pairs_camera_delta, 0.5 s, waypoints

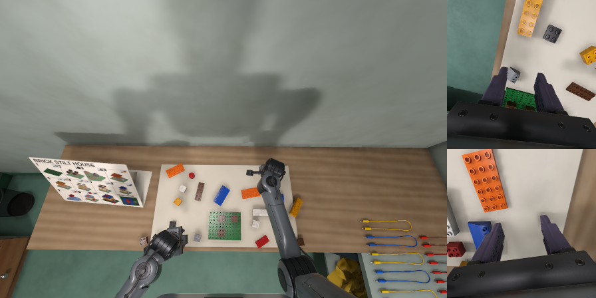R 203 157 901, 0 38 93, -17 -91 37, 61. L -181 381 751, 1 37 93, -11 -92 37, 46. Base. Head 0 68. Camera 1765, 0 -37 -93

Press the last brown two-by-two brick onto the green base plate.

R: position x=+0 y=+0 z=+0 rotation rx=+0.0 ry=+0.1 rz=+0.0 | L: position x=-192 y=+44 z=+54 rotation rx=+0.2 ry=-3.7 rz=-8.3 | base forward=+0 left=+0 turn_left=+0.0 | head pan=+0.1 tilt=+0.0
